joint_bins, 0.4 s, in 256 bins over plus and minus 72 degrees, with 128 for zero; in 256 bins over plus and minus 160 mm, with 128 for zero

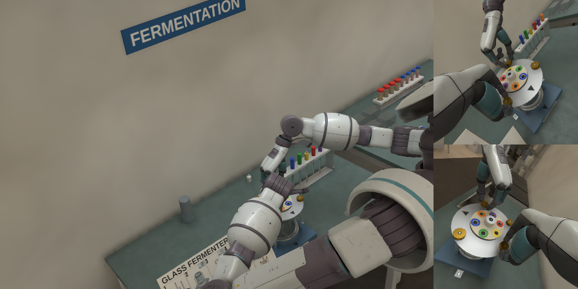R joints 65 31 -54 92 81 -74 -40, 678 -17 209, -1 1 -100, 7 100 1, 10, tips 20 37 153, 23 80 155, 9 54 92. L joints 57 51 -61 128 36 -73 45, 560 103 209, 2 2 -100, -91 42 -1, 9, tips 23 -37 153, 24 -79 154, 9 -54 91. Torso joints 543. Base. Camera -386 929 1378, 70 -46 -55, -61 -78 -12

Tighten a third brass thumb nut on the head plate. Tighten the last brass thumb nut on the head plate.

115 129 136 148 79 129 199 0 130 139 124 130 118 124 128 128 123 141 132 120 114 182 151 50 0 128 116 122 131 140 121 128 128 124 127 128 128 128
